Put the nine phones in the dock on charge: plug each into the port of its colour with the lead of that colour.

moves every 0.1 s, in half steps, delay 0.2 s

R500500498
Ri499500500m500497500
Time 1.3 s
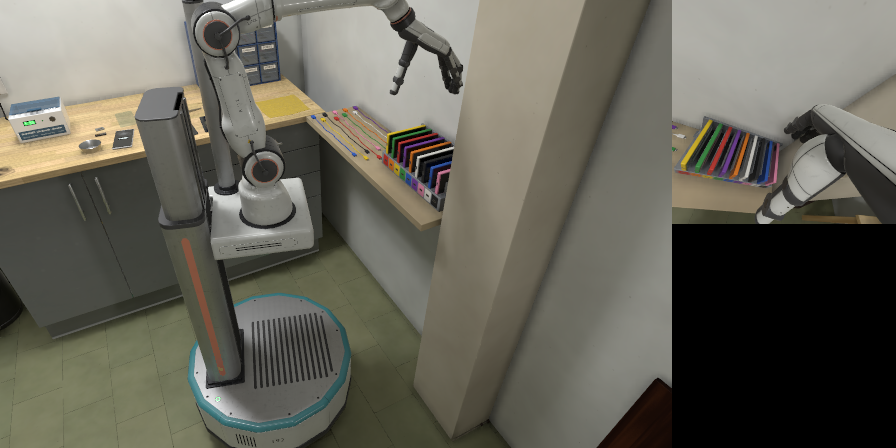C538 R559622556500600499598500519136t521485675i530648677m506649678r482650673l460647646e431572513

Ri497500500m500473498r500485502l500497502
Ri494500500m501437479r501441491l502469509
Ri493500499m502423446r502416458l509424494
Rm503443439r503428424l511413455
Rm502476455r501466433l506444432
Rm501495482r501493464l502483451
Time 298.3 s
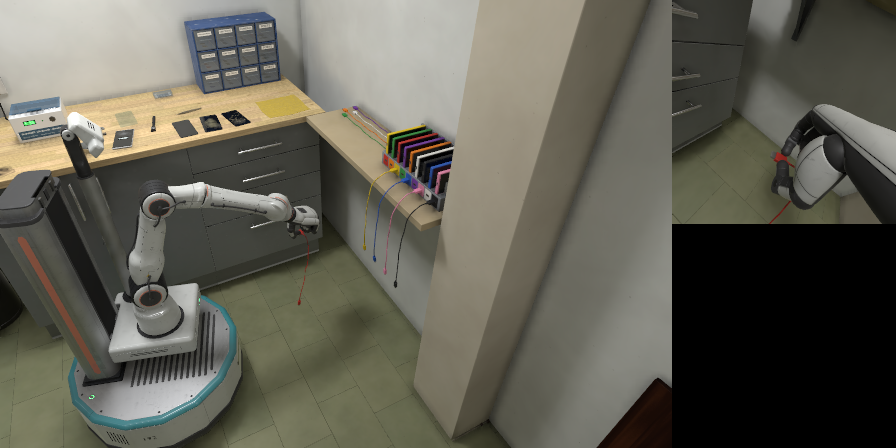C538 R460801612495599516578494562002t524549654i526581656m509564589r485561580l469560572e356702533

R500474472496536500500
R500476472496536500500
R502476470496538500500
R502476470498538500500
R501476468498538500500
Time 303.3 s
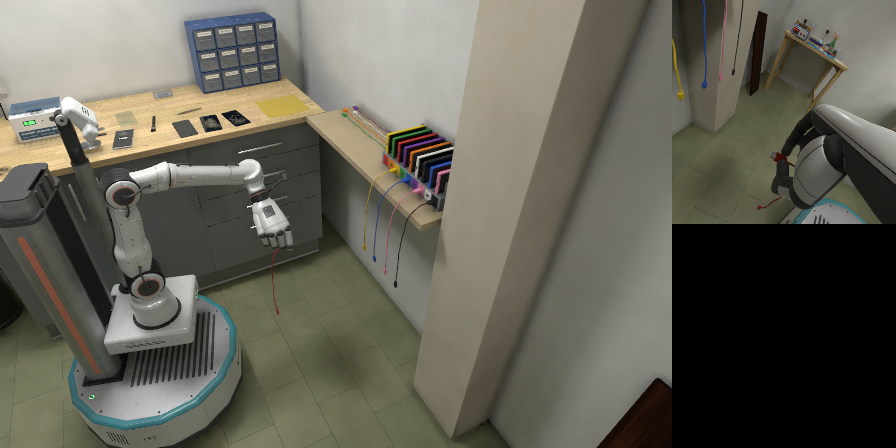C538 R452766551516599501544494410002t524549654i526581656m509564589r485561580l469560572e338685524

R500460498e500460500
R500458498e500460500
R498460498e500460500
R498458500e500460500
R500460500e500460500
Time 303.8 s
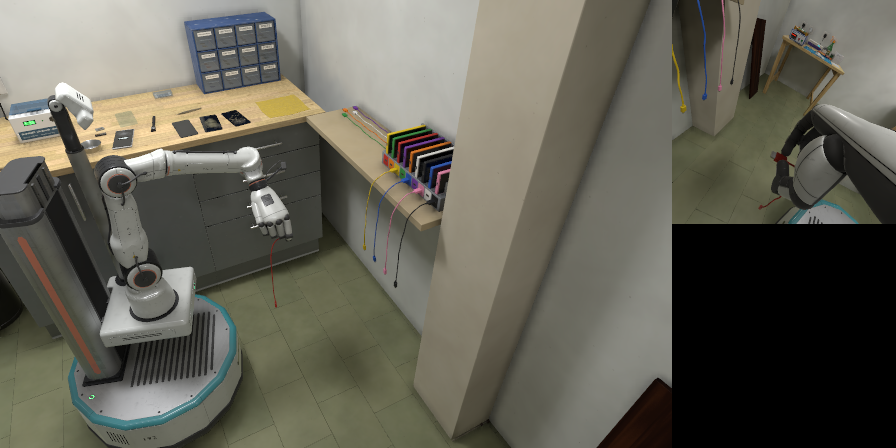C538 R452754551516599501544494410002t524549654i526581656m509564589r485561580l469560572e338674524

R500460498e500460500
R500460498e500460500
R500458500e500460500
R498458500e500460500
R498460498e500460500
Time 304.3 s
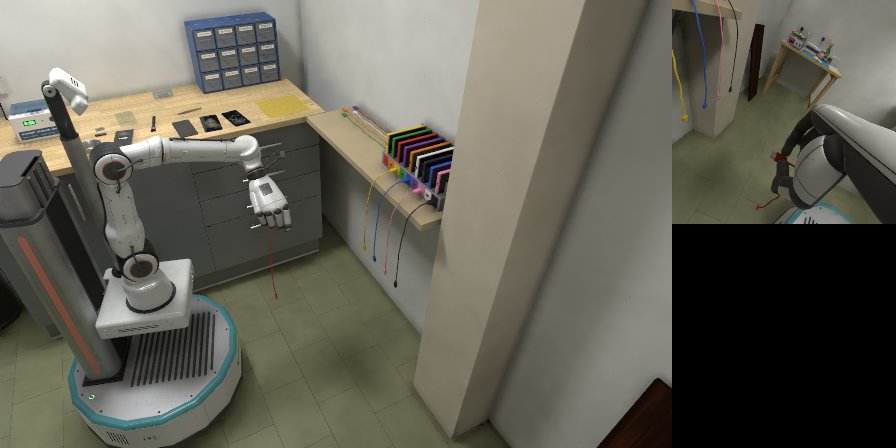C538 R452744551516599501544494410002t524549654i526581656m509564589r485561580l469560572e338663524

R500460498e500460500
R500460498e500460500
R500460498e500458500
R498456498e500458500
R500456500e500458500
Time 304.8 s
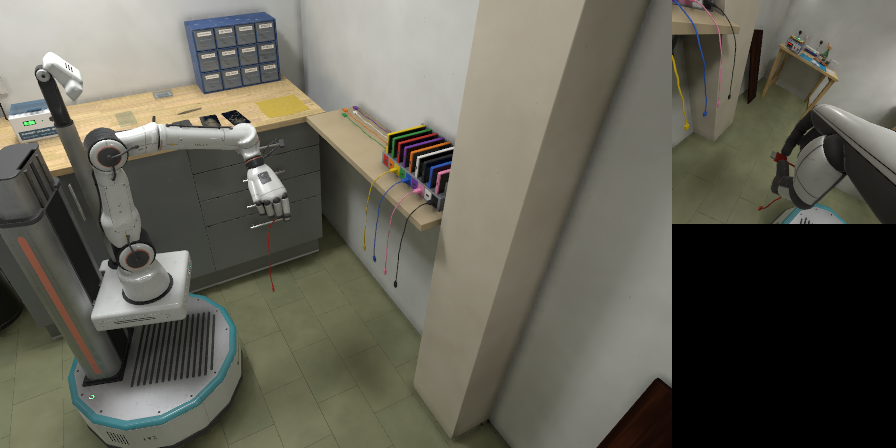C538 R452733551516599501544494410002t524549654i526581656m509564589r485561580l469560572e338652524

R500458500e500458500
R500458498e500458500
R498458498e500458500
R498456498e500458500
R500456500e500458500
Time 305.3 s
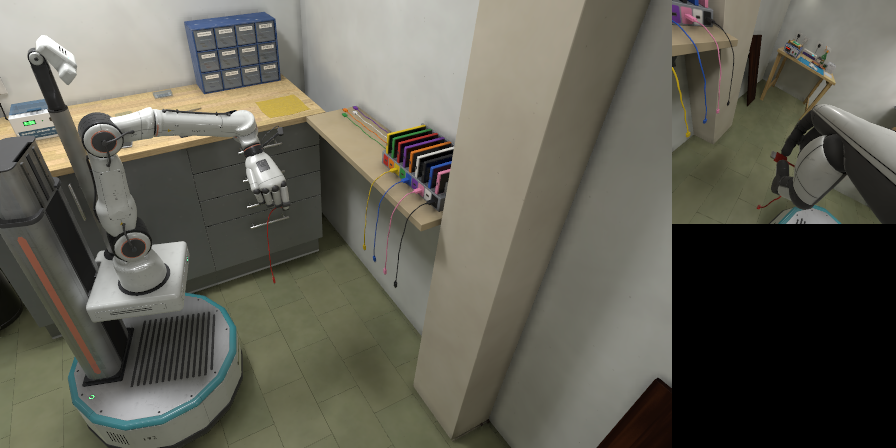C538 R452722551516599501544494410002t524549654i526581656m509564589r485561580l469560572e338641524

R500456500e500458500
R500456498e500458500
R498458498e500458500
R498458498e500458500
R498458498e500458500
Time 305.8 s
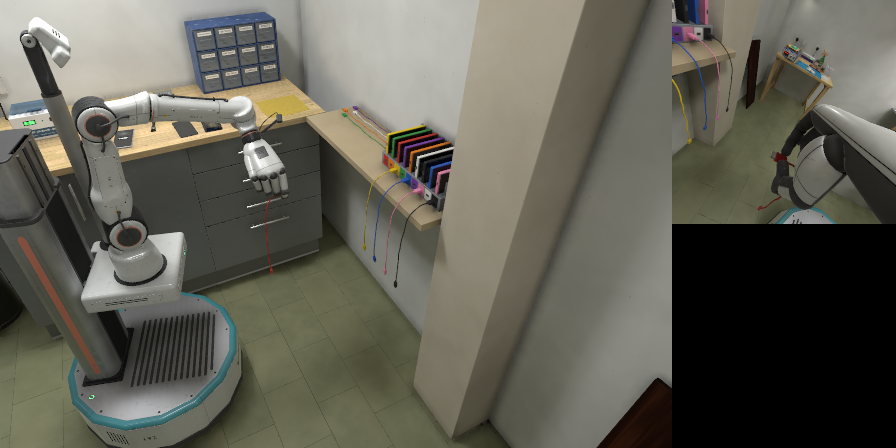C538 R452710551516599501544494410002t524549654i526581656m509564589r485561580l469560572e338630524

R500456498e500458500
R500456498e500458500
R500456500e500458500
R500458500e500460500
R500460498e500460500
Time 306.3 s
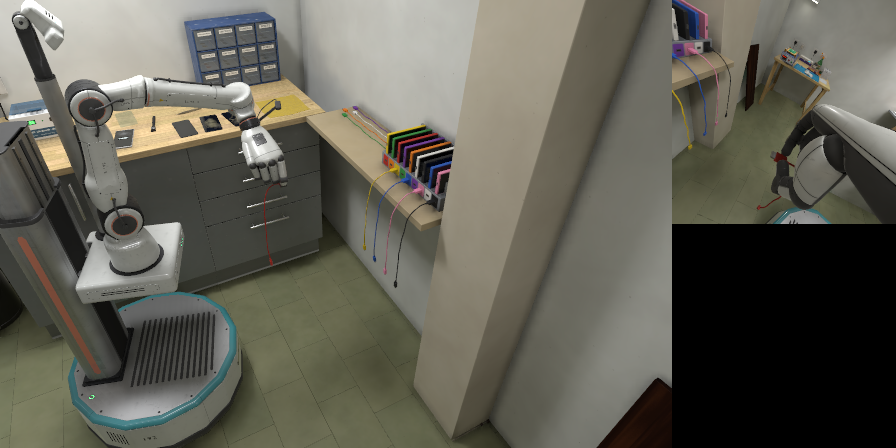C538 R452699551516599501544494410002t524549654i526581656m509564589r485561580l469560572e337618524

R498464498e500460500
R498468498e502460500
R500472500e502462502
R500480498e502474500
R498488498e500488500
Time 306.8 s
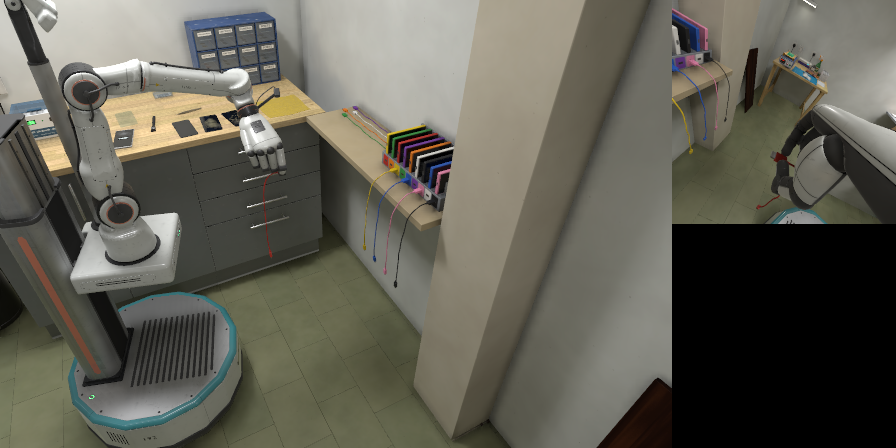C538 R452689551516599501544494410002t524549654i526581656m509564589r485561580l469560572e338607524

R498492498
hold
hold
hold
hold
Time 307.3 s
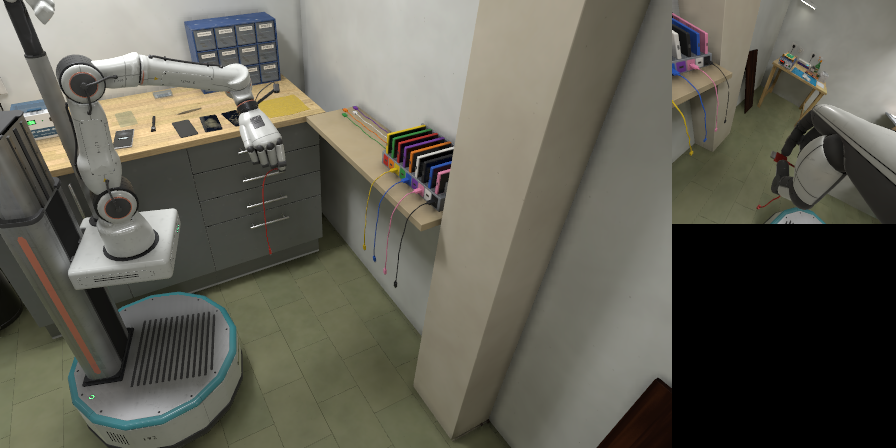C538 R452686551516599501544494410002t524549654i526581656m509564589r485561580l469560572e338604524

B503501500
B510503500
B522506500
B533509500
B543512500
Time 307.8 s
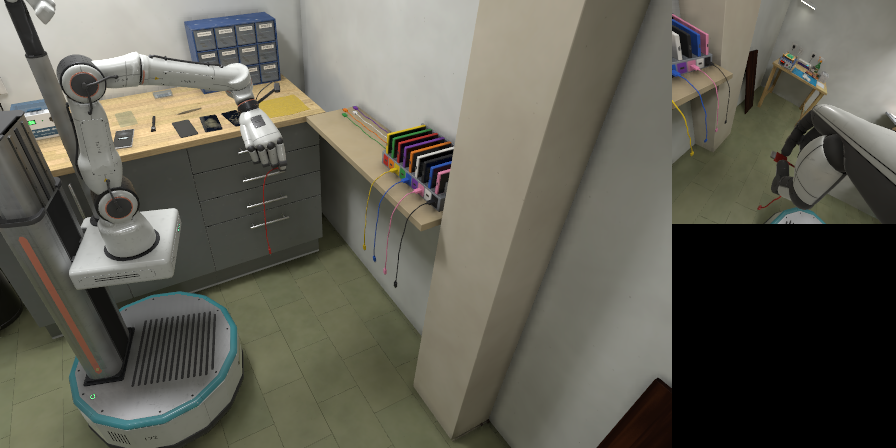C538 R453685552517599502544494410002t524549654i526581656m509564589r485561580l469560572e339604525

B552515500
B558517500
B561518500
B563518500
B562518500
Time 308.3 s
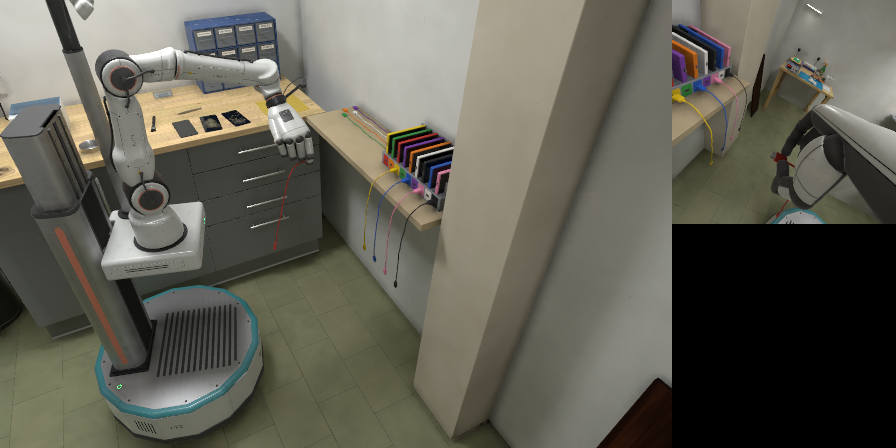C538 R476686563517599502544494410002t524549654i526581656m509564589r485561580l469560572e362604536

B559517500
B554515499
B548513499
B539511500
B529509500
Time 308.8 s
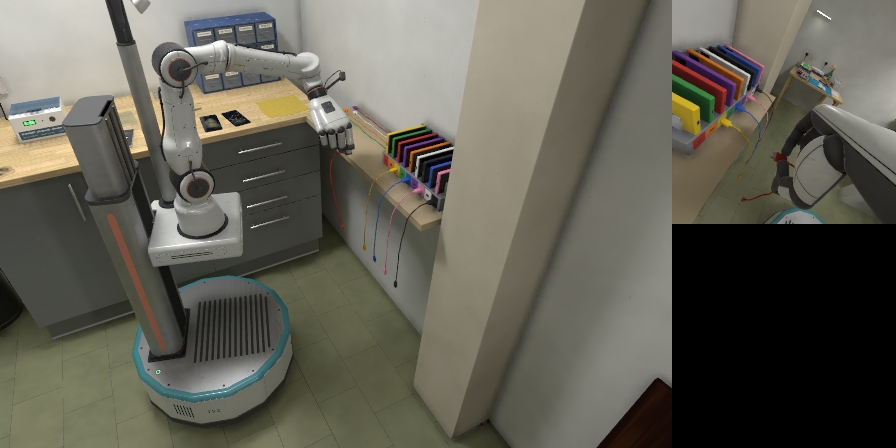C538 R507686578516599501544494410002t524549654i526581656m509564589r485561580l469560572e392604551

B517506500
hold
hold
hold
hold
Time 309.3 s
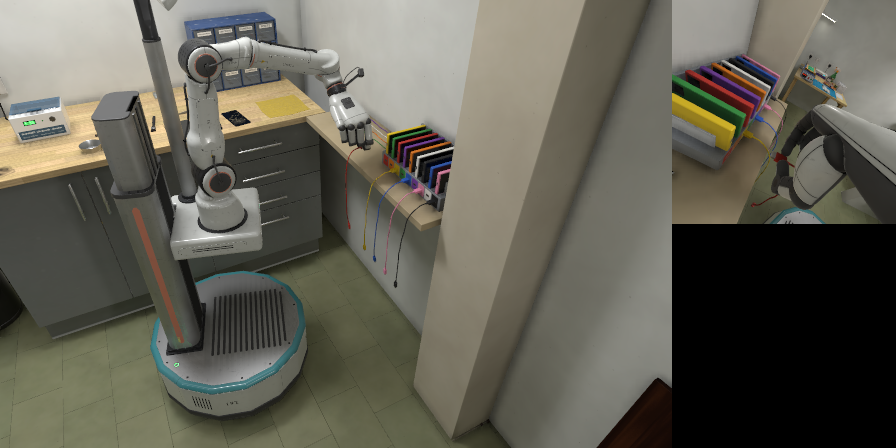C538 R519686585516599501544494410002t524549654i526581656m509564589r485561580l469560572e405604557

hold
hold
hold
hold
hold
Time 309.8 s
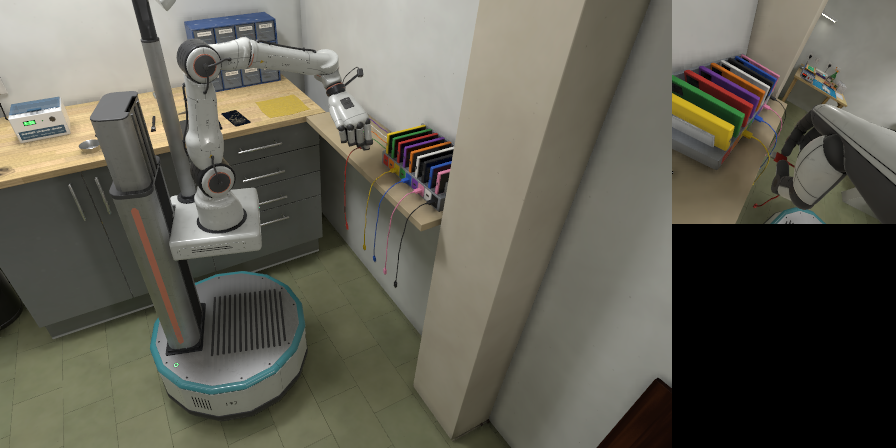C538 R519686584516599501544494410002t524549654i526581656m509564589r485561580l469560572e404604557

hold
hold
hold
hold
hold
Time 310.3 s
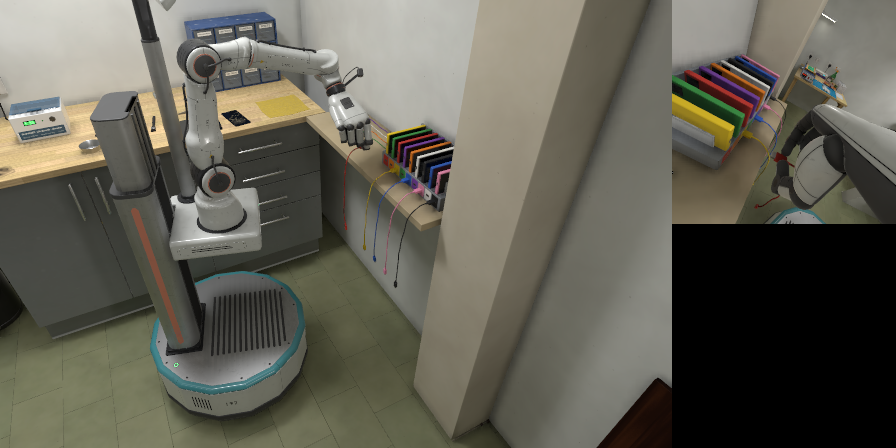C538 R519686584516599501544494410002t524549654i526581656m509564589r485561580l469560572e405604557

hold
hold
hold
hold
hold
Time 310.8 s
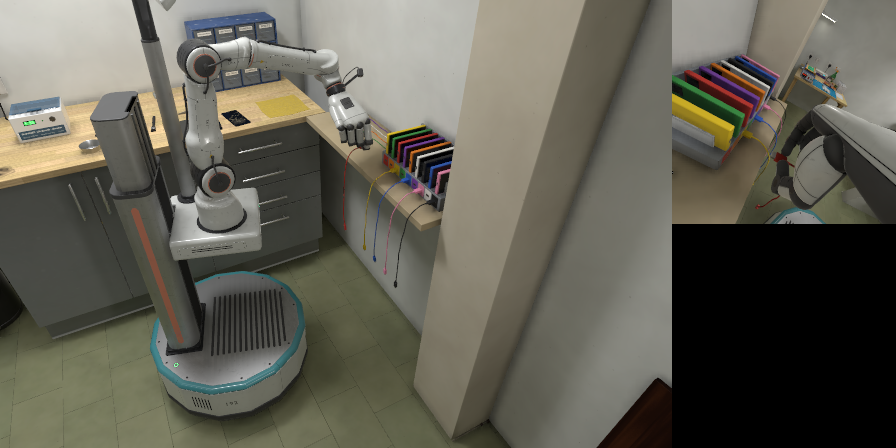C538 R519686584516599501544494410002t524549654i526581656m509564589r485561580l469560572e405604557

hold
R504506502
R508514503t502513494i503487493
R517524509t502514494i503486492
R525534514t502515494i503485492
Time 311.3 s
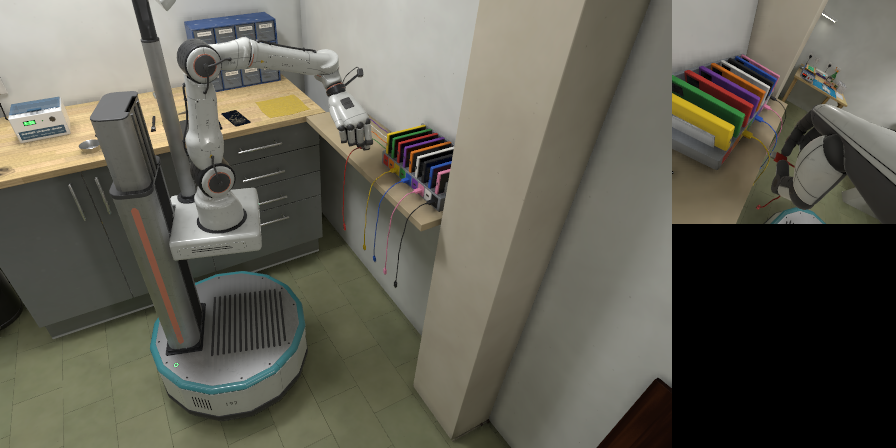C538 R519686584516599501544494410002t524549654i526581656m509564589r485561580l469560572e405604557

R532542517502498502500
R529542516
R529540514t502516493
R527536514
R519528510502500500500
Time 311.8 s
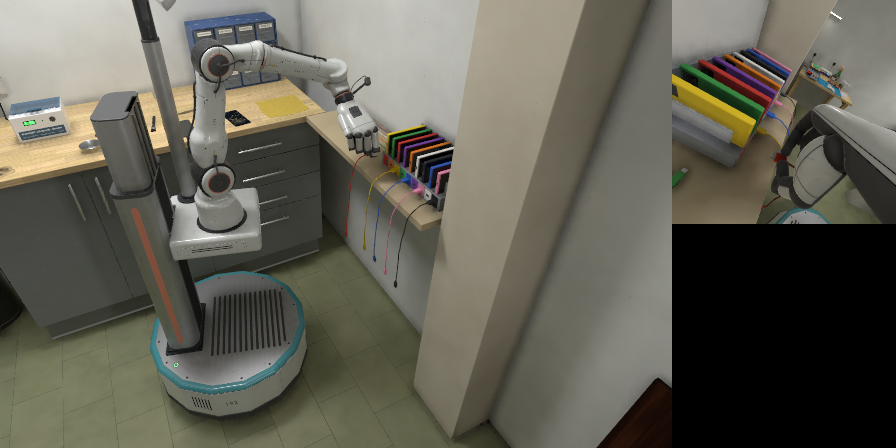C538 R526696589515599502544495411002t525549655i526580657m509564589r485561580l469560572e414605563

R511516507
R504506502
hold
hold
hold
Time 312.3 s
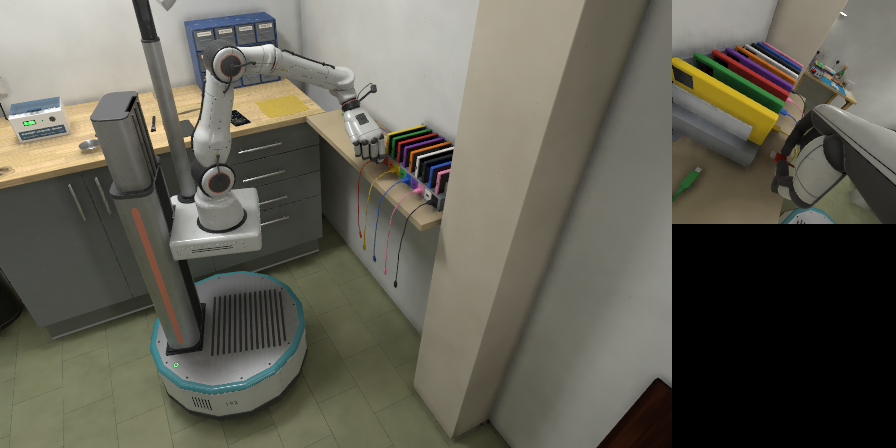C538 R531703592515599503544496411001t525550655i526581657m509564589r485561580l469560572e420607566

hold
hold
hold
hold
hold
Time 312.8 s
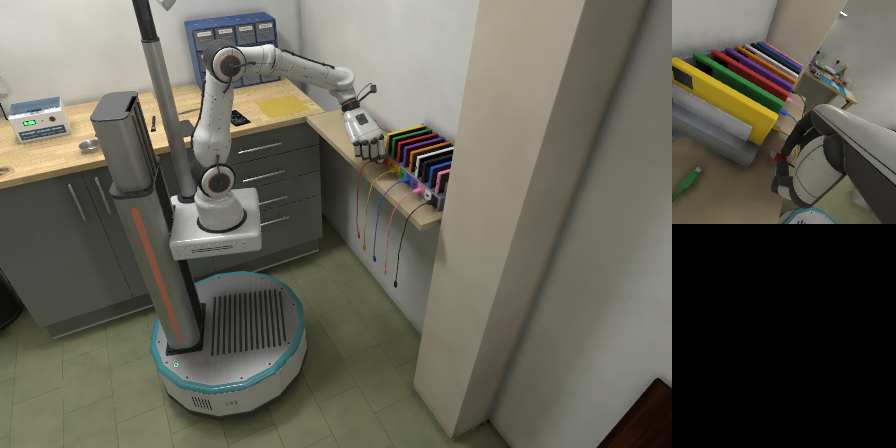C538 R531703591515599503544496411001t525550655i526581657m509564589r485561580l469560572e420607566

hold
hold
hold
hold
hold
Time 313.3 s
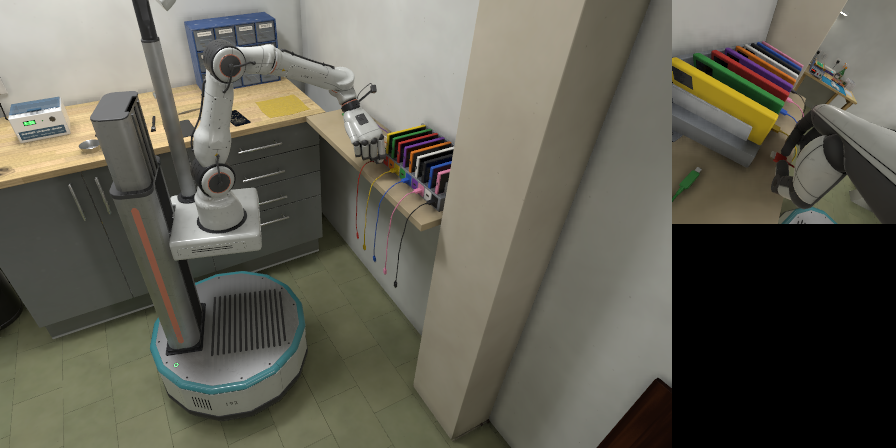C538 R531703591515599503544496411001t525550655i526581657m509564589r485561580l469560572e420607566

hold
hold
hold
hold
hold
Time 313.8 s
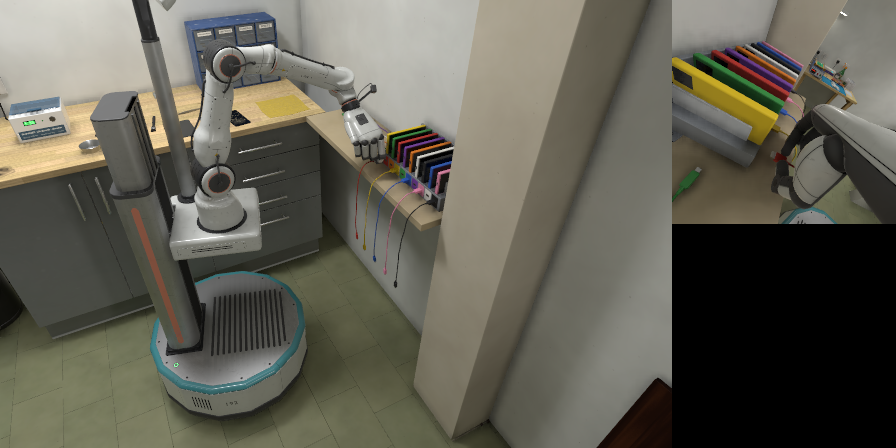C538 R531703591515599503544496411001t525550655i526581657m509564589r485561580l469560572e420607566

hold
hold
R506502502
R512506505
R517508507
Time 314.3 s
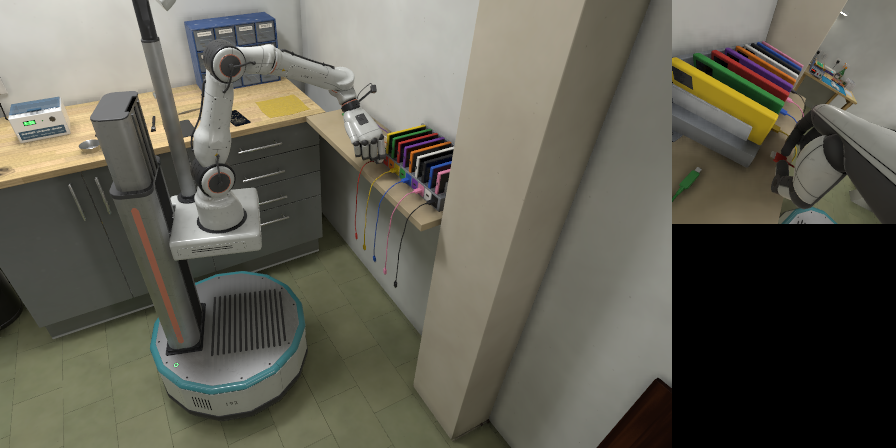C538 R531703592515599503544496411001t525550655i526581657m509564589r485561580l469560572e420607566

R519510507
R516506505
R512504505500498498500
R508498503
R504498502
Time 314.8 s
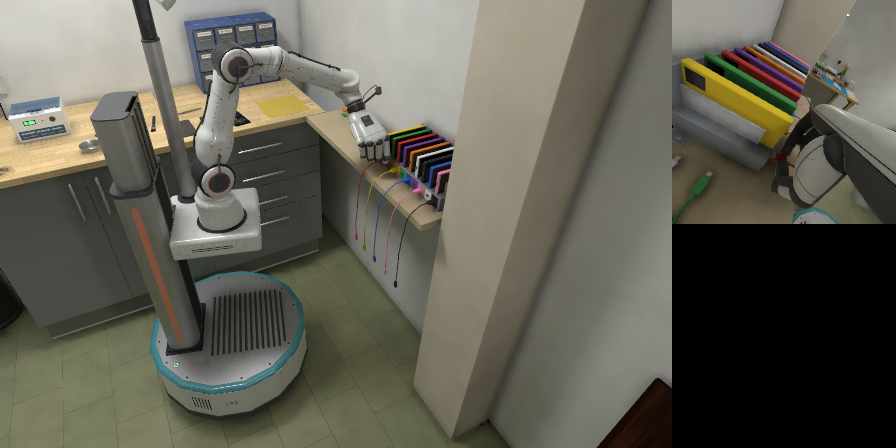C538 R536705594515599503545496411001t525550655i526581657m509564589r485561580l469560572e424608569

R504498500
hold
R502498500
hold
hold
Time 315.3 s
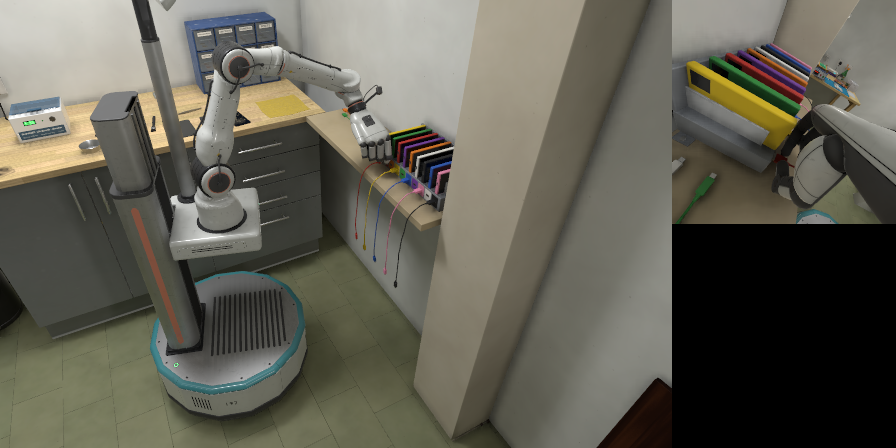C538 R537705594515599503545495411001t524549656i526580657m509564589r485561580l469560572e425609569

hold
hold
hold
R500498498
hold
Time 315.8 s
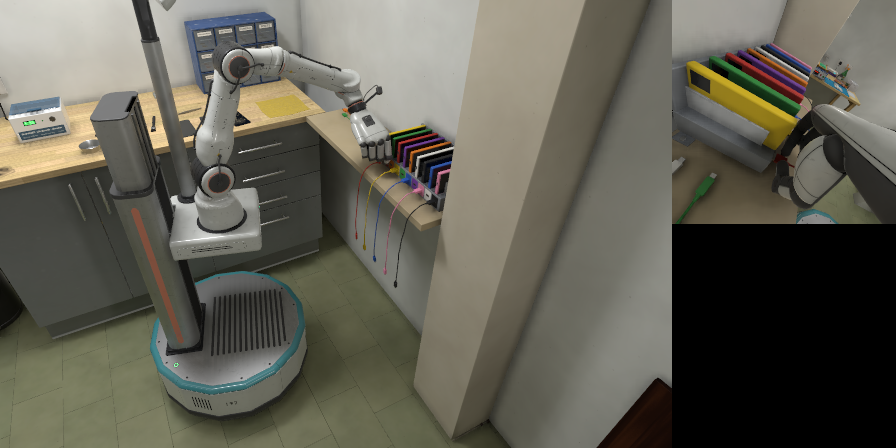C538 R537705594515599503545495411001t524549656i526580657m509564589r485561580l469560572e425609569

R500496500t503516491i502486493
hold
hold
R500498502
hold
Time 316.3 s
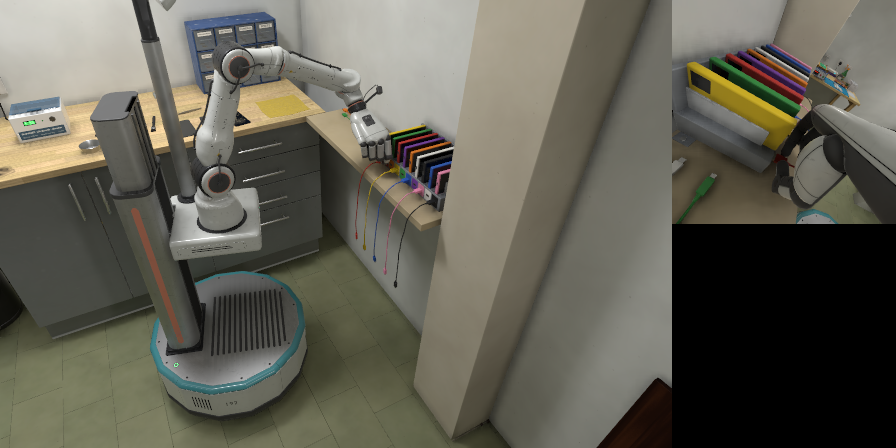C538 R537705594515599503545495411001t524550656i526580657m509564589r485561580l469560572e425609569

hold
hold
hold
hold
hold
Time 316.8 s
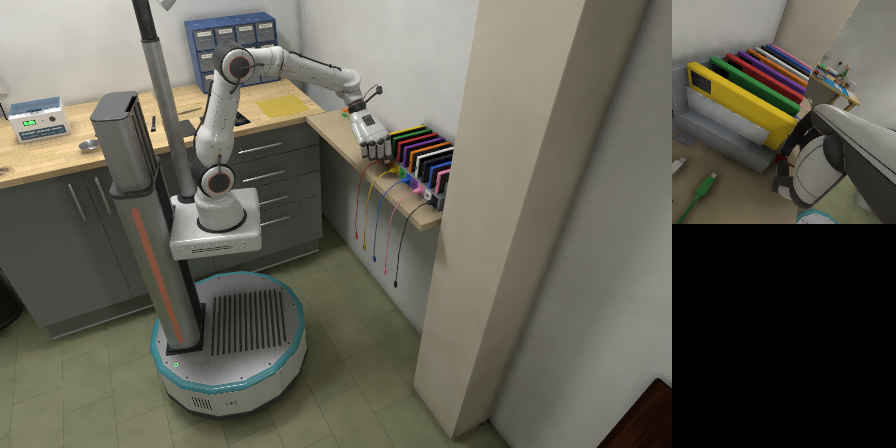C538 R537705594515599503545495411001t524550655i526581657m509564589r485561580l469560572e425609569

R502498500
R504498498
R504498498
hold
R502498500
hold
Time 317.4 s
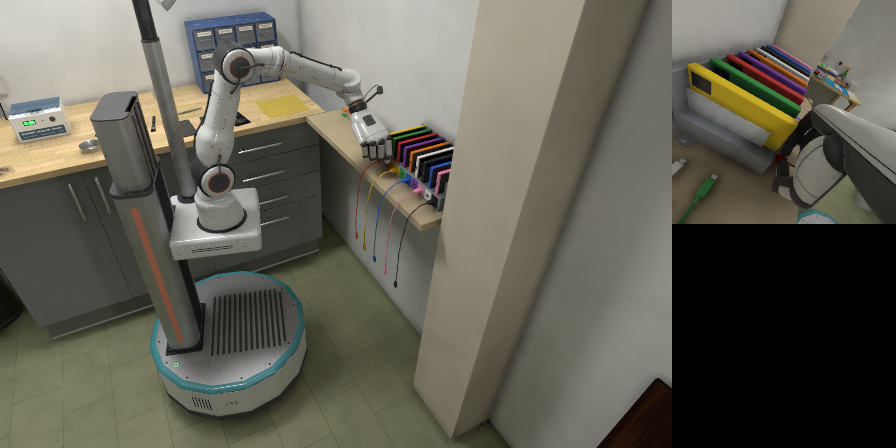C538 R537705594515599503545495411001t524550655i526581657m509564589r485561580l469560572e425609569

R500498502
R500498504
hold
hold
hold
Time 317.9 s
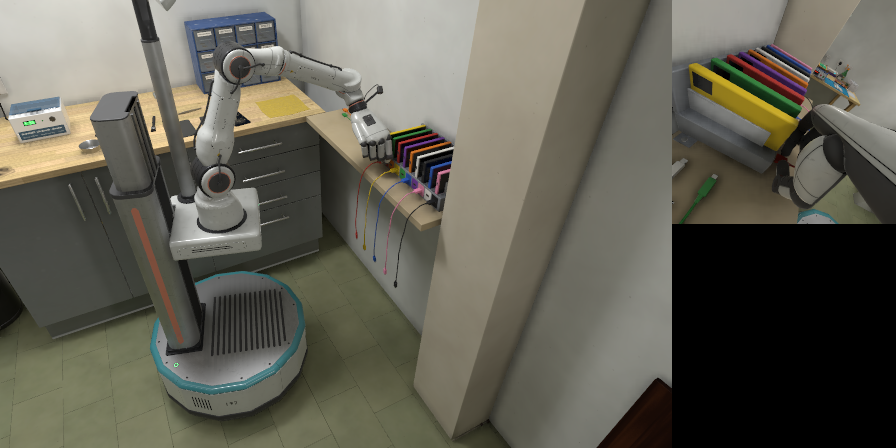C538 R537705595515599503545495411001t524550655i526581658m509564589r485561580l469560572e425609569

hold
hold
hold
hold
hold
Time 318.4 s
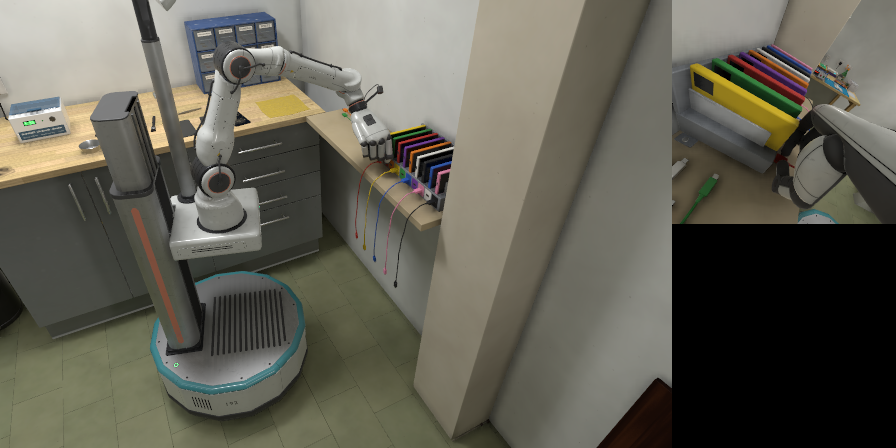C538 R538705595515599503545495411001t524550655i526581658m509564589r485561580l469560572e426609570

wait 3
Rt503513494i503488493
Rt501505498i501495498
Rt500499500i500501500
hold
Rt500497500i499503500
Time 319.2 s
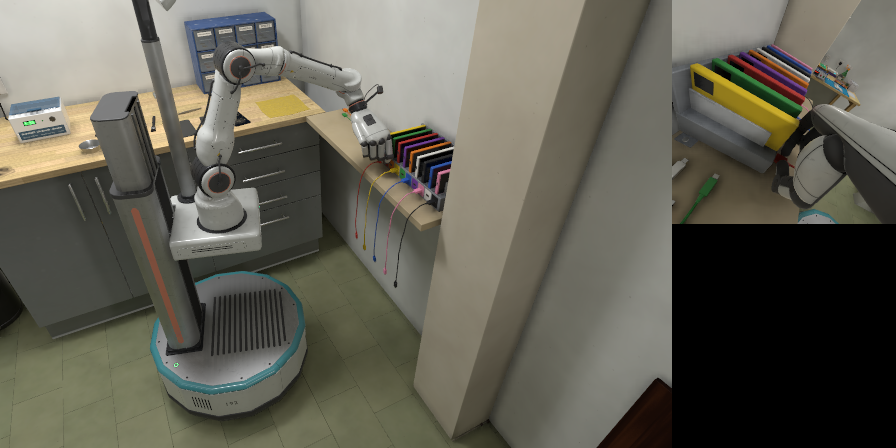C538 R538705595515599503545495411001t524550655i526581658m509564589r485561580l469560572e426609570

Rt500496500i499505500m500499502r500499501l500499501
Rt500494500i499507500m500499508r501497504l501497504
Rt500497499i499505499m500499508r501496506l502496506
Rt500499500i500503499m500500509r500498508l501498507
Rm499500508
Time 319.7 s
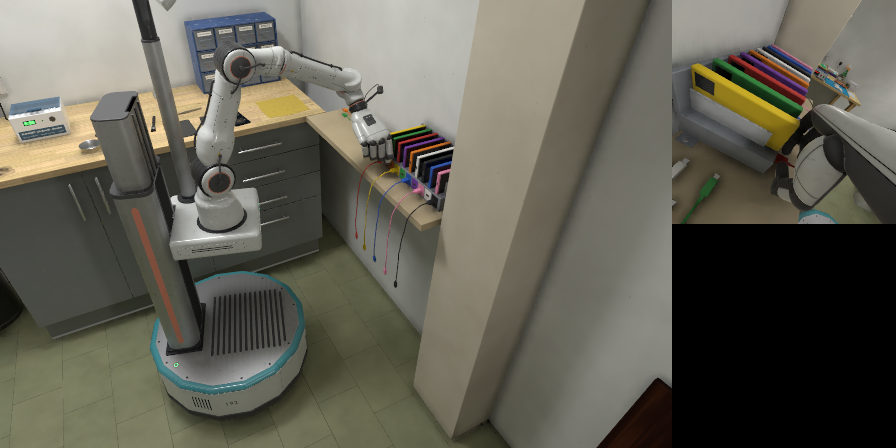C538 R538705595515599503545495411007t524546655i525586658m509563592r486560581l469558574e426609570

Rm500500503r500500503l500500503
Rm500500503r500500503l501500502
Ri500499500m500500503r500500503l501500502
Rr500500503l501500503
Rr500500503
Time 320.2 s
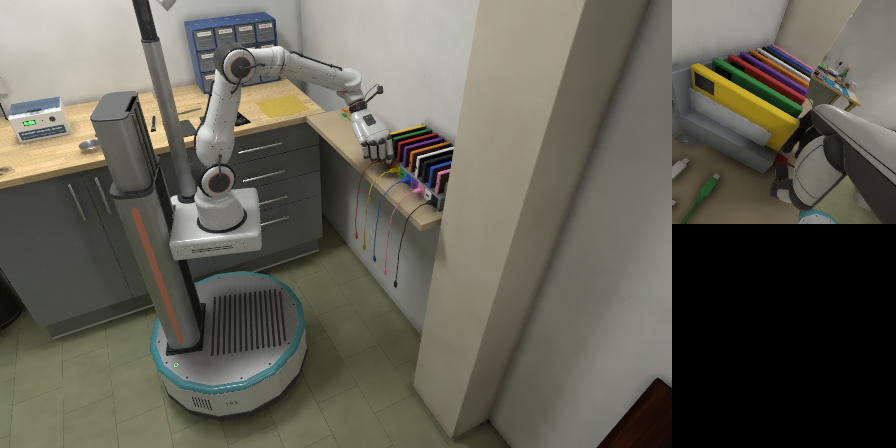C538 R538705595515599503545495411010t524545655i525589657m509562602r486557590l470556581e426609570

Rm500500501l500500502
hold
R496496496
R492492495502502500500
R483492491504504500500
R477498488506508498500
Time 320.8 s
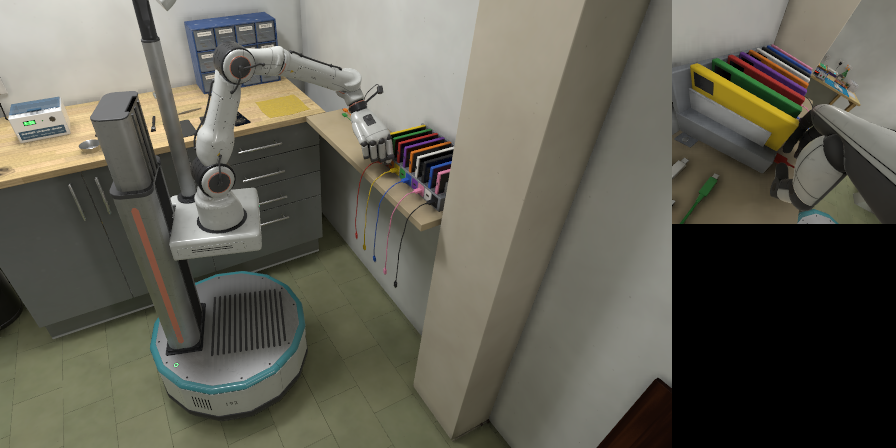C538 R537704595515599503545496411009t524545655i525589657m509562605r486557593l469556585e425609570

R477502488506508498500
R483502489504504498500
hold
hold
hold
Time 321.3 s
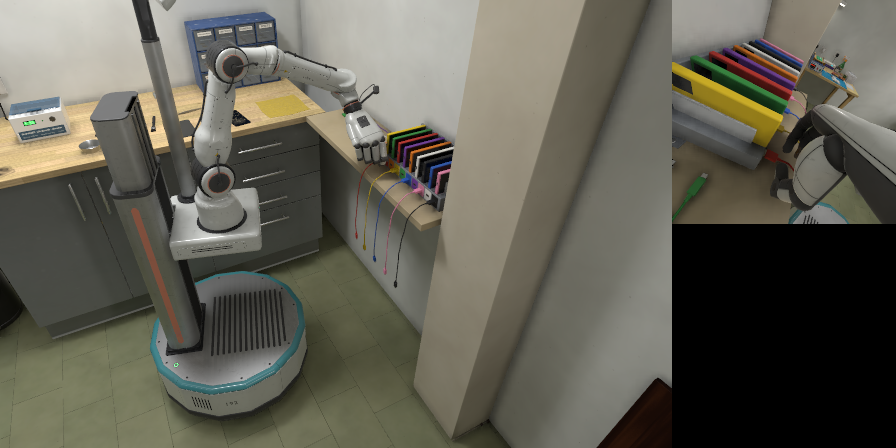C538 R533705593518598506541499409009t524545655i525589657m509562605r486558593l469556585e421607567

R496504498500502500500
R496508496
R496510494
R496508494
R496506496
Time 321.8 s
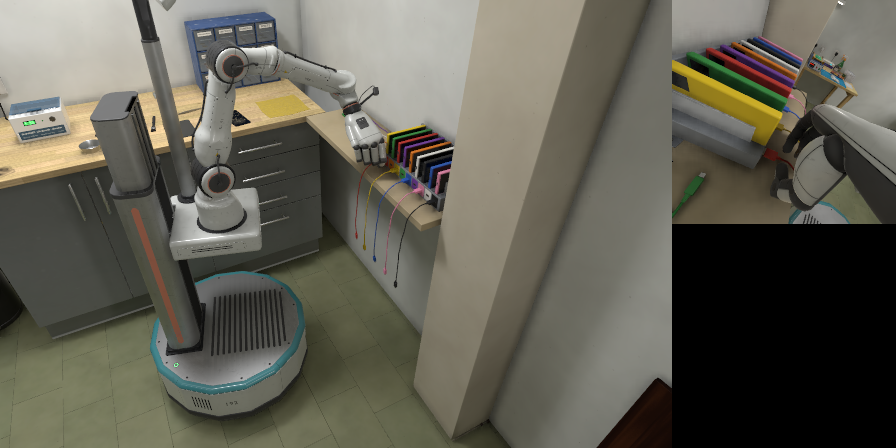C538 R532706592518598506540499408009t524545655i525589657m509562605r486558593l469556585e421607567

hold
hold
Rt500503500i500497500
Rt500505500i500495500
Ri500495500
Rt501504500i501495500
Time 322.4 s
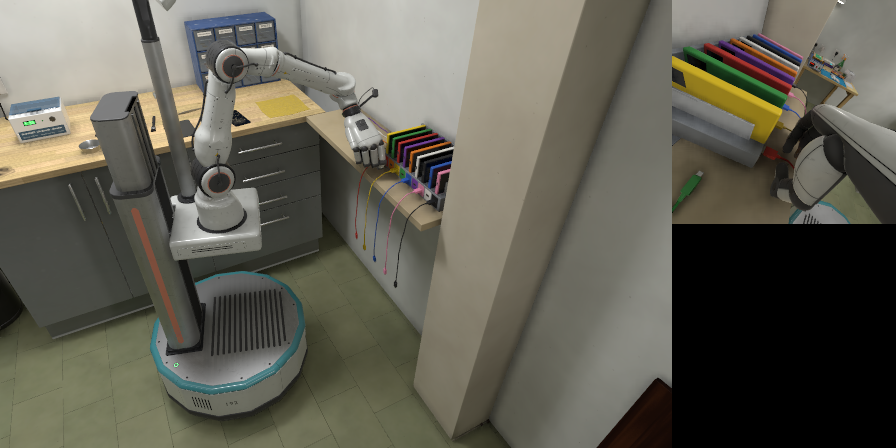C538 R532707592518598506540499408007t524546655i525588657m509562605r486558593l469556585e421607567

Ri501494500
Rt500503500i501494500
Rt500503500i501494500
Rt500504500i501494500
Rt500504499
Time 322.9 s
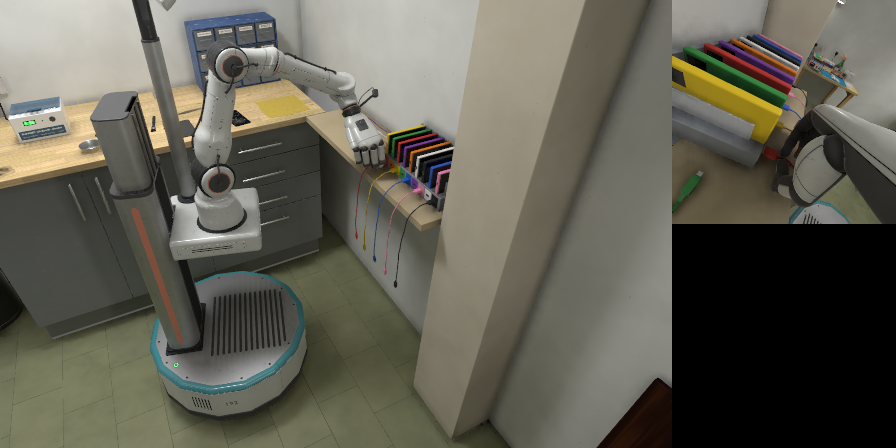C538 R532707592517598506540499408000t525551655i526579657m509562605r486558593l469556585e421607567

Rt500505500i500494499
Rt500505499
Rt500506499
Rt500503498i501496498
Rt501507496i502493496m500500497r500500497l501500497
Rt501508496i502491495m500499495r500500496l501501496
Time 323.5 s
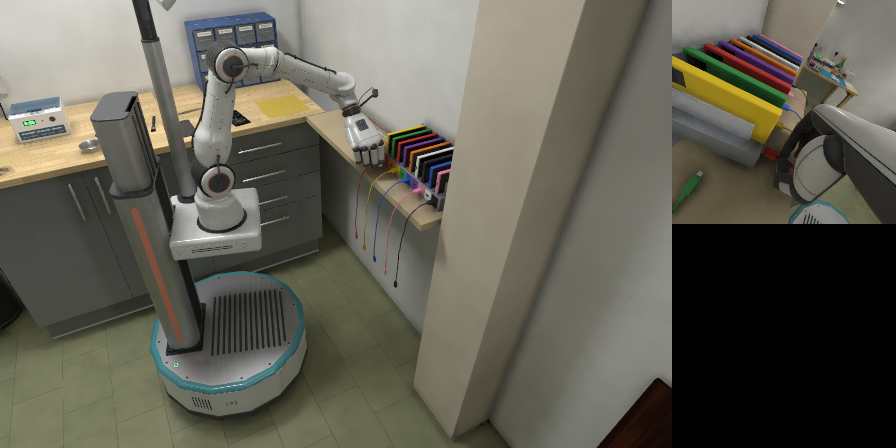C538 R532707592518598506540499408000t525555656i526575658m509562605r486558593l469556585e421607567

Rt500505497i501494497r500500496
Rm500500495r500500496l501501496
Rm500500495r500500496
Rr500500496l500501497
R502496500m500500496r500501496l500501497
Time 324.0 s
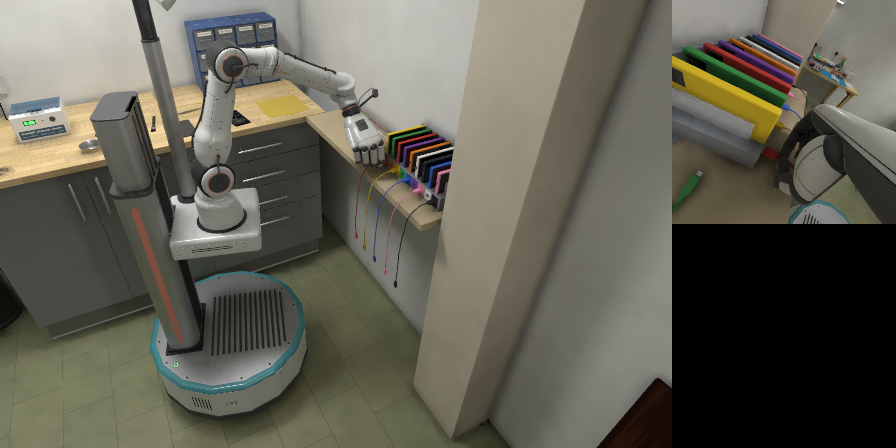C538 R532707592518598506540499408000t525556655i527573657m509561600r486558589l470557580e421607567

R504494502m500500496r500501496l500501497
R508494501t500506497m500500496r499501496l500501497
R510496503t501507497i501494496m500501497r499501497l500501497
R514496505t501508496i501493495m500501497r499501497
R517498509i502492495m500502498r500502498l500501498
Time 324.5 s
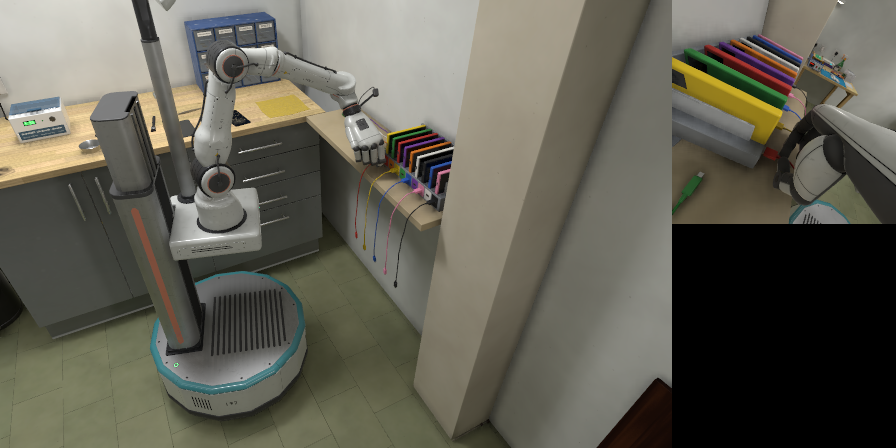C538 R532706592517598506540499408000t524556655i527573657m509562593r486558583l470558575e422607567

R517498509t502509496i502491495
R513498507t502508496i501492495r500502499
R510496505t504504498i500495497m500500501r500500501l501499501
Rt504504498m500499504r500499504l501498503
Rm500499505r500499505l501498504
